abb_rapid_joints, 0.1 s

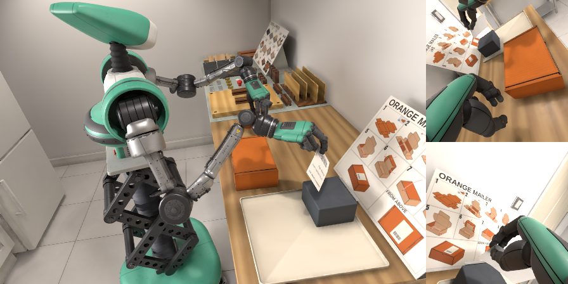R joints 6 30 14 129 -15 -76 49, 491 -462 1069, 51 -35 -79, 49 -64 60, 0, tips 15 44 122, 23 56 125, 6 56 124, -10 43 56, -22 42 51. L joints 63 11 -48 84 74 -82 -32, 489 -81 1012, 0 -6 -100, -5 100 -6, 23, tips 15 -28 124, 24 -66 126, 6 -66 126, -10 -40 66, -22 -39 60. Torso joints 287. Base. Camera 35 -992 1549, 23 81 -54, 93 -34 -12
T_ROB_R: MoveAbsJ [6.2,30.3,13.7,128.8,-14.8,-76.0,49.1], vmax, fine, tool0;
T_ROB_R: g_MoveTo 0.0;
T_ROB_R: Set_thumb [15.0,44.3,122.5];
T_ROB_R: Set_index [22.9,56.1,124.8];
T_ROB_R: Set_middle [5.7,56.3,123.9];
T_ROB_R: Set_ring [-10.0,43.0,56.0];
T_ROB_R: Set_little [-21.8,41.5,51.2];
T_ROB_L: MoveAbsJ [63.1,11.4,-47.7,84.0,73.8,-82.3,-32.1], vmax, fine, tool0;
T_ROB_L: g_MoveTo 23.1;
T_ROB_L: Set_thumb [15.1,-27.7,124.3];
T_ROB_L: Set_index [23.6,-65.9,125.6];
T_ROB_L: Set_middle [6.3,-65.9,125.5];
T_ROB_L: Set_ring [-9.6,-40.0,66.1];
T_ROB_L: Set_little [-21.6,-39.2,59.8];
Set_torso [286.7];
Set_base [0.0,0.0,0.0];

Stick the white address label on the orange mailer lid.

T_ROB_R: MoveAbsJ [0.8,32.6,21.1,132.0,0.2,-71.6,43.0], vmax, fine, tool0;
T_ROB_R: Set_thumb [15.0,51.3,120.5];
T_ROB_R: Set_index [22.5,52.9,123.1];
T_ROB_R: Set_middle [5.6,54.5,123.4];
T_ROB_R: Set_ring [-10.1,43.3,55.8];
T_ROB_R: Set_little [-21.4,41.4,51.4];
T_ROB_L: Set_thumb [15.4,-27.5,124.3];
T_ROB_L: Set_index [24.1,-65.7,124.9];
T_ROB_L: Set_middle [6.3,-66.0,125.6];
T_ROB_L: Set_ring [-9.6,-40.0,66.2];
T_ROB_L: Set_little [-21.4,-39.2,59.9];
Set_base [0.1,0.1,0.0];
